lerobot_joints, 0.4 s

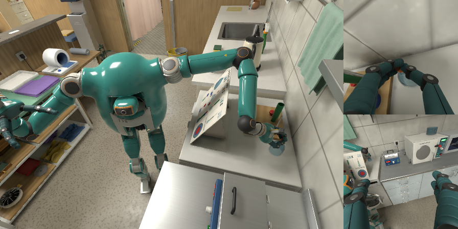R joints 28 55 47 131 -69 93 -87, 330 -278 372, 54 76 -37, 80 -60 -6, 126, tips 0 -75 146, 12 74 147, -12 74 147. L joints 74 99 -95 106 -139 80 1, 377 683 98, 10 82 -56, 77 -42 -47, 0, tips 0 7 146, 12 -2 144, -12 -13 147. Torso joints 479. Base. Camera 791 148 777, -71 6 -70, 15 99 -7
{"right_j1.pos": 28.4, "right_j2.pos": 54.6, "right_j3.pos": 47.4, "right_j4.pos": 130.8, "right_j5.pos": -68.8, "right_j6.pos": 93.1, "right_j7.pos": -87.1, "right_grip.pos": 100, "right_thumb_x.pos": 0.0, "right_thumb_y.pos": -74.9, "right_thumb_z.pos": 145.6, "right_index_x.pos": 11.5, "right_index_y.pos": 73.6, "right_index_z.pos": 146.7, "right_middle_x.pos": -11.5, "right_middle_y.pos": 73.6, "right_middle_z.pos": 146.7, "left_j1.pos": 74.2, "left_j2.pos": 99.4, "left_j3.pos": -95.3, "left_j4.pos": 105.6, "left_j5.pos": -139.2, "left_j6.pos": 80.3, "left_j7.pos": 0.6, "left_grip.pos": 0, "left_thumb_x.pos": 0.0, "left_thumb_y.pos": 7.4, "left_thumb_z.pos": 145.6, "left_index_x.pos": 11.5, "left_index_y.pos": -1.9, "left_index_z.pos": 144.1, "left_middle_x.pos": -11.5, "left_middle_y.pos": -13.2, "left_middle_z.pos": 147.2, "t1.pos": 478.9, "forward.pos": 0.0, "left.pos": 0.0, "turn_left.pos": 0.0}

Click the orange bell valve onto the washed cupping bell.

{"right_j1.pos": 28.5, "right_j2.pos": 54.7, "right_j3.pos": 47.3, "right_j4.pos": 130.9, "right_j5.pos": -68.8, "right_j6.pos": 93.0, "right_j7.pos": -87.0, "right_grip.pos": 100, "right_thumb_x.pos": 0.0, "right_thumb_y.pos": -74.9, "right_thumb_z.pos": 145.6, "right_index_x.pos": 11.5, "right_index_y.pos": 73.6, "right_index_z.pos": 146.8, "right_middle_x.pos": -11.5, "right_middle_y.pos": 73.6, "right_middle_z.pos": 146.8, "left_j1.pos": 73.4, "left_j2.pos": 98.9, "left_j3.pos": -95.5, "left_j4.pos": 105.3, "left_j5.pos": -139.9, "left_j6.pos": 79.7, "left_j7.pos": 1.9, "left_grip.pos": 0, "left_thumb_x.pos": 0.0, "left_thumb_y.pos": -1.7, "left_thumb_z.pos": 141.4, "left_index_x.pos": 11.5, "left_index_y.pos": 0.5, "left_index_z.pos": 142.6, "left_middle_x.pos": -11.5, "left_middle_y.pos": 1.6, "left_middle_z.pos": 141.1, "t1.pos": 478.9, "forward.pos": 0.0, "left.pos": -0.1, "turn_left.pos": 0.0}
